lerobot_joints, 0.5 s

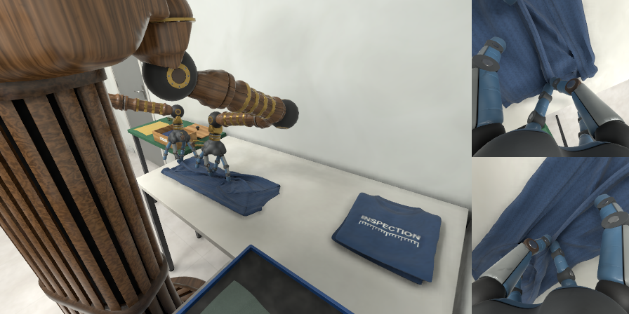R joints 40 65 -107 101 76 -79 85, 538 -74 50, -23 12 -97, 91 -33 -26, 0, tips 0 -9 182, 115 0 177, 1 9 184, -116 0 177. L joints 37 73 -109 83 87 -78 47, 646 179 50, -26 -3 -97, -97 2 26, 0, tips 0 12 181, 116 0 177, -2 -6 182, -116 0 177. Torso joints 445. Base. Camera -422 -579 694, 83 31 -47, 31 -95 -8
{"right_j1.pos": 40.0, "right_j2.pos": 64.7, "right_j3.pos": -107.3, "right_j4.pos": 101.1, "right_j5.pos": 76.3, "right_j6.pos": -78.6, "right_j7.pos": 85.3, "right_grip.pos": 0, "right_thumb_x.pos": 0.0, "right_thumb_y.pos": -8.9, "right_thumb_z.pos": 181.9, "right_index_x.pos": 115.1, "right_index_y.pos": 0.0, "right_index_z.pos": 176.9, "right_middle_x.pos": 0.7, "right_middle_y.pos": 9.5, "right_middle_z.pos": 183.5, "right_ring_x.pos": -115.6, "right_ring_y.pos": 0.0, "right_ring_z.pos": 176.9, "left_j1.pos": 36.8, "left_j2.pos": 72.8, "left_j3.pos": -108.7, "left_j4.pos": 82.8, "left_j5.pos": 87.0, "left_j6.pos": -78.2, "left_j7.pos": 47.0, "left_grip.pos": 0, "left_thumb_x.pos": 0.0, "left_thumb_y.pos": 11.6, "left_thumb_z.pos": 181.2, "left_index_x.pos": 115.7, "left_index_y.pos": 0.0, "left_index_z.pos": 176.9, "left_middle_x.pos": -1.8, "left_middle_y.pos": -5.5, "left_middle_z.pos": 181.9, "left_ring_x.pos": -115.9, "left_ring_y.pos": 0.0, "left_ring_z.pos": 176.9, "t1.pos": 444.6, "forward.pos": 0.0, "left.pos": 0.0, "turn_left.pos": 0.0}

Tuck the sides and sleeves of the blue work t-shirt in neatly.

{"right_j1.pos": 40.3, "right_j2.pos": 64.4, "right_j3.pos": -107.3, "right_j4.pos": 101.2, "right_j5.pos": 76.2, "right_j6.pos": -78.2, "right_j7.pos": 85.0, "right_grip.pos": 0, "right_thumb_x.pos": 0.0, "right_thumb_y.pos": 21.5, "right_thumb_z.pos": 161.8, "right_index_x.pos": 115.5, "right_index_y.pos": 0.0, "right_index_z.pos": 176.9, "right_middle_x.pos": 0.0, "right_middle_y.pos": -34.2, "right_middle_z.pos": 153.2, "right_ring_x.pos": -116.3, "right_ring_y.pos": 0.0, "right_ring_z.pos": 176.3, "left_j1.pos": 36.7, "left_j2.pos": 72.8, "left_j3.pos": -109.0, "left_j4.pos": 82.5, "left_j5.pos": 87.1, "left_j6.pos": -77.9, "left_j7.pos": 46.8, "left_grip.pos": 0, "left_thumb_x.pos": 0.0, "left_thumb_y.pos": -17.7, "left_thumb_z.pos": 161.6, "left_index_x.pos": 115.3, "left_index_y.pos": 0.0, "left_index_z.pos": 177.0, "left_middle_x.pos": 0.1, "left_middle_y.pos": 34.8, "left_middle_z.pos": 153.4, "left_ring_x.pos": -116.5, "left_ring_y.pos": 0.0, "left_ring_z.pos": 176.6, "t1.pos": 444.6, "forward.pos": 0.0, "left.pos": 0.0, "turn_left.pos": 0.0}
